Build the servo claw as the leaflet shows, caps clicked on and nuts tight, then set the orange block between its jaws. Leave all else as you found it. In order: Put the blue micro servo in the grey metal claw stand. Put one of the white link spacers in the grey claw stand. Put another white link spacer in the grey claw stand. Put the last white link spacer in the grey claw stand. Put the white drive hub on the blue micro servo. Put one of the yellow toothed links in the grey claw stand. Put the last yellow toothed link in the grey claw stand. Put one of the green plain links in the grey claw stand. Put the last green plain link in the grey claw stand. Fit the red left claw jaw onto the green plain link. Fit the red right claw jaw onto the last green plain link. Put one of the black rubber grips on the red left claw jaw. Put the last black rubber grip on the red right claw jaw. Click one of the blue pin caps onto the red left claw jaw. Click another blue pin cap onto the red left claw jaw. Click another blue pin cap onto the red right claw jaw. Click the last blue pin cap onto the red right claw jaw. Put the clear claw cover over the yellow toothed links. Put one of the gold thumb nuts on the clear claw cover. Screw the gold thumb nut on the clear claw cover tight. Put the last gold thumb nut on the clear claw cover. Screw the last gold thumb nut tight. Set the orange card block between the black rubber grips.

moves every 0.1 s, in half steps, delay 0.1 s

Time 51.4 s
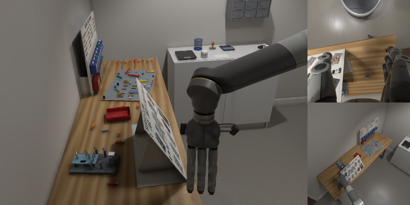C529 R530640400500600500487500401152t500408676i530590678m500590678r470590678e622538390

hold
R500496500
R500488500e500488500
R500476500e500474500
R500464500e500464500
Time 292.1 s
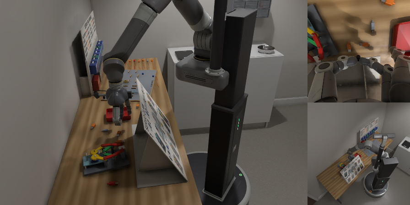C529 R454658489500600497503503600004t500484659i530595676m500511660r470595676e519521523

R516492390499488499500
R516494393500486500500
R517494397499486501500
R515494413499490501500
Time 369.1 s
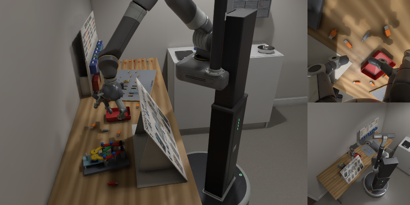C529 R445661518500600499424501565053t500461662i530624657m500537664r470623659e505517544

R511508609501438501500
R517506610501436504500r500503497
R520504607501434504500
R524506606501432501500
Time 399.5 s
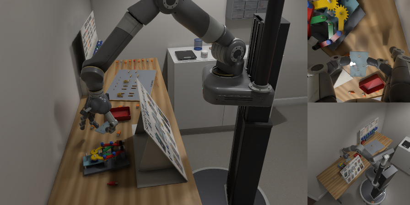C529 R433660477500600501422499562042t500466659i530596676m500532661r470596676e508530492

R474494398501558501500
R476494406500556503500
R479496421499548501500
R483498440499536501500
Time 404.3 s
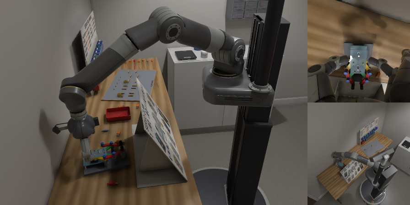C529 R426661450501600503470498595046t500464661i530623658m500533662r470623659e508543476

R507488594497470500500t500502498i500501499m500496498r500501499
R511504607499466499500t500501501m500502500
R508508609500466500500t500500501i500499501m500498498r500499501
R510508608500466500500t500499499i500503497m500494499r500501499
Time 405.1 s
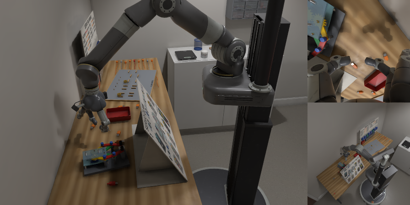C529 R429660492500600501430500571036t500467658i530621660m500526660r470625657e506529500

R510508608499466499500t500504500i500504497m500499500r500499500
R510508611499466499500t500502499m500498499r500499501
R510508611499466499500t500504499i500500499m500495499r500495504
R510506608499466499500t500502500i500502498m500502501r500501499
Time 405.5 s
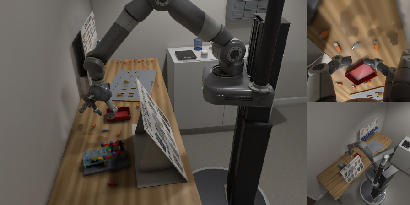C529 R432662516501600501413500550030t500470658i530623659m500523659r470623658e504526515

R511508609500466500500
R510508611500466500500
R510508611499466499500
R508508609499466499500
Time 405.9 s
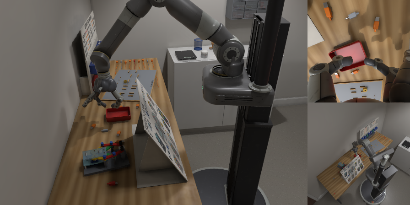C529 R434664540501600500403501525029t500472657i530625657m500525660r470624657e504526530

R510508611501466499500
R511508609501466499500
R510508608500466500500
R510508608500466500500
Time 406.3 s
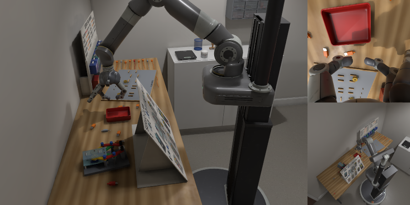C529 R436666565502600501400502498030t500472658i530625657m500525660r470624657e504529546

R510508605500468500500
R509508592500472500500
R507506575501476499500
R505504555501482499500
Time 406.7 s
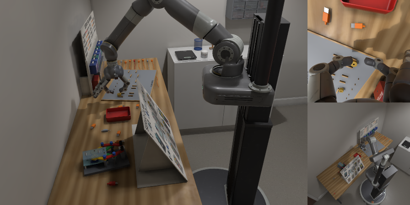C529 R437667587502600500404502473030t500472658i530625657m500525660r470624657e506534560

R503502535500490500500
R502502520500494500500
R501500513
R500500506
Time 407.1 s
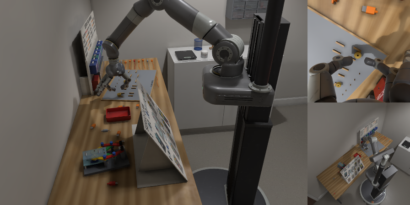C529 R438668596503600501407503464030t500472658i530625657m500525660r470624657e506537565

R500500503
R501500501500498500500
hold
hold
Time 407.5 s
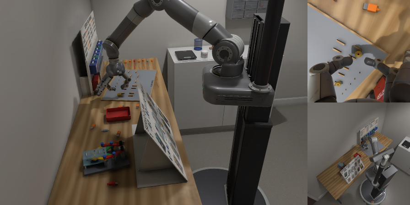C529 R438668597503600501407503463030t500472658i530625657m500525660r470624657e506537566

hold
R500512500
R500524500500498500500
R499532501
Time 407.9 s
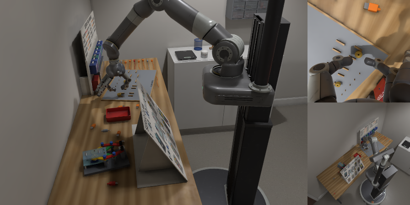C529 R439670597503600501407503462030t500472658i530625657m500525660r470624657e506537566

R499532501
R500526500
R501518499
hold
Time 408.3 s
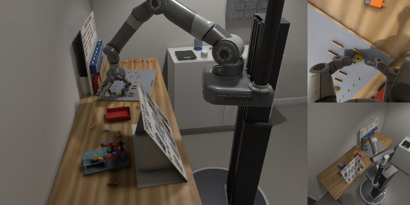C529 R438677598503600501408503462030t500472658i530625657m500525660r470624657e504542567

R500502500
hold
Rt500505500m500495500
hold
Rm500495500
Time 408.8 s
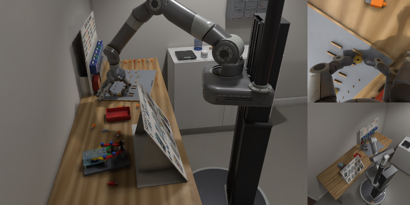C529 R438677598503600501408503462024t500475658i530625657m500522660r470624657e504542567

Rt500503500m500495500
Rt500503500m500495500
Rt500498500m500495500
Rt500500499i500499501m500497498r500499501
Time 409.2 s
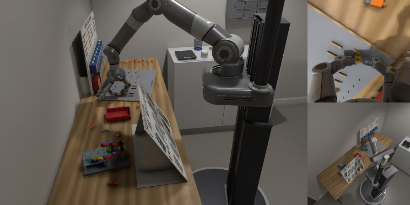C529 R438677598503600501408503462018t500477658i530625657m500518661r470624657e504542567

Rt500502498i500495505m500496497r500496504
R501496501i500493506r500494505
R501490501t500504499m500496499r500492506
R500482500t500504499i500496504r500494505
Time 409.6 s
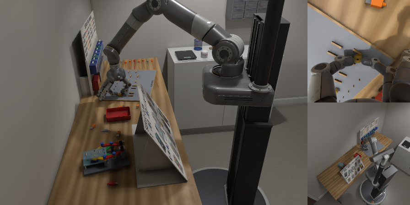C529 R439676598503600501408503462017t500476657i530619662m500517659r470618662e504541567

R499474499t500505499i500494504m500495498r500493505
R500470500t500505498m500493497r500493505
R500472500t500505498i500497502m500492496r500493505
R500480500t500506498i500502498m500491496r500493505
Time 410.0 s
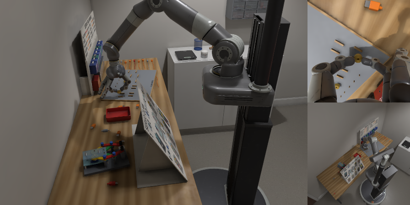C529 R438671598503600501408503462016t500478658i530610669m500517660r470611667e505539566

R501492499t500506497i500503497m500490495r500493504
Rt500507497i500503498m500489495r500495503
Rt500508496i500503498m500488494r500496502
Ri500502498m500487494r500495503
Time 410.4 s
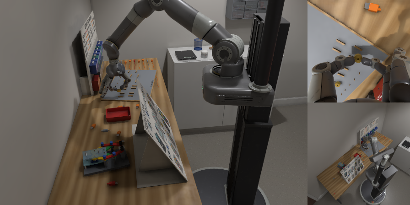C529 R438669598503600501408503462016t500478658i530609670m500517660r470604672e506537566

R500496492500496500500
R500494476500488500500i500500499r500495502
R499492452500478500500
R497490429500470500500i500504497r500497501
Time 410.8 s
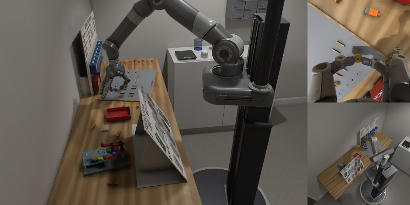C529 R438668592503600501412503453016t500478658i530603673m500517661r470598675e507535564

R498488412501462499500i500505497r500497501
R498484401501458499500
R497484394500454500500
R497486391500454500500
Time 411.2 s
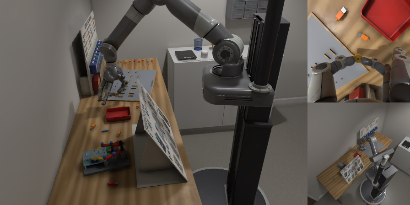C529 R438665574502600502428503431016t500478658i530606671m500517661r470595676e507530558

R499486392500454500500
R497486394499454499500
R497484394499454499500
R499486392500454500500
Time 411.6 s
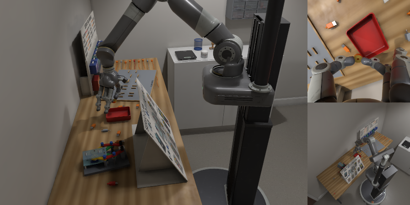C529 R438662550502600503457503410016t500478658i530608670m500517661r470595676e508525549

R499486392500454500500
R497484394499454499500
R497486394499454499500
R497486394499454501500
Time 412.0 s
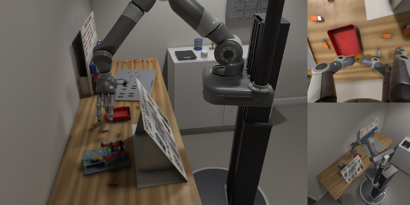C529 R437659523501600503496503400016t500478658i530608670m500517661r470595676e508523538

R499486392499454501500
R499484392500454500500
R497486394500454500500
R497486394499454499500
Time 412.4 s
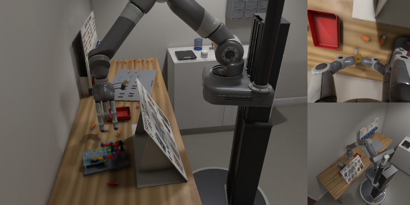C529 R437656502499600503527503404016t500478658i530608670m500517661r470595676e507523532

R499486392499454499500
R497484394499454501500
R499486392499454501500
R497486394500454500500
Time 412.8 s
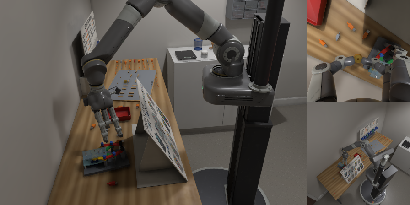C529 R437653478498600502560503420016t500478658i530608670m500517661r470595676e504526523

R497488397500454500500
R499492398499456501500
R498506418499464501500
R499528446499476501500
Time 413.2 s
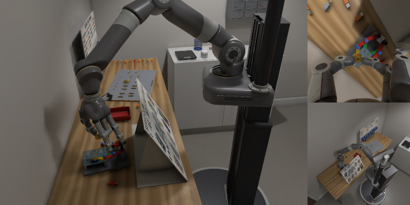C529 R436651455498600502583503445016t500478658i530608670m500517661r470595676e501531513

R500538473499488501500
R499530490
R500518497
R501510501
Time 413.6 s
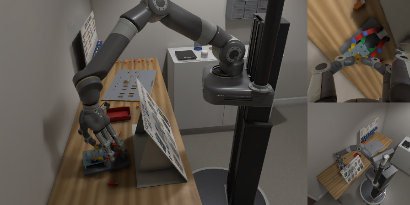C529 R436658450497600501588503452016t500478658i530608670m500517661r470595676e498537508

R500506503500500500500
hold
R500500500
hold
R500500500
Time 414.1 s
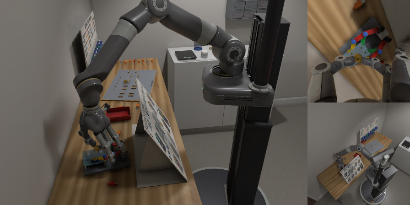C529 R436659450497600501588503452016t500478658i530608670m500517661r470595676e497537508

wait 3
R501502499
R501506499
R500510500
R501510501
R501514501
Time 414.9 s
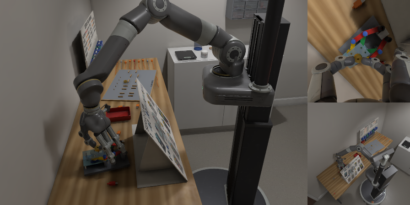C529 R436660450497600501588503452016t500478658i530608670m500517661r470595676e497538508

R501516501501500499500
R501518501
R501518501
R503518503
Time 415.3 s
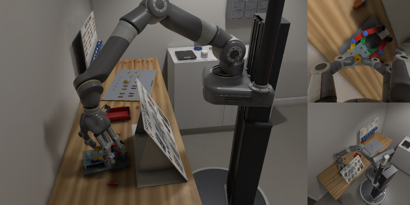C529 R436660449497600502588503452016t500477658i530608670m500516659r470595676e497538507

hold
hold
R503512503
R503506503
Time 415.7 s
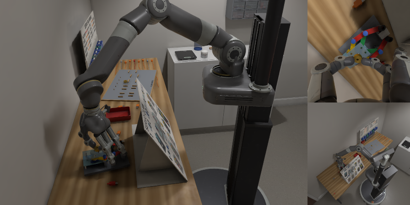C529 R436660449497600502588503452016t500477658i530608670m500516659r470595676e497538507

R503502503
R503498503
R500496503
R499494501
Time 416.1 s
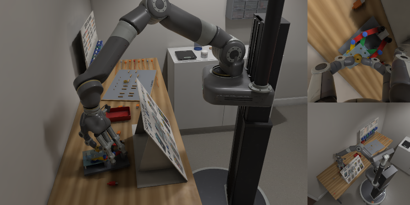C529 R436660450498600502588503452016t500477658i530608670m500516660r470595676e497538508

R500496500
hold
R500498500
hold
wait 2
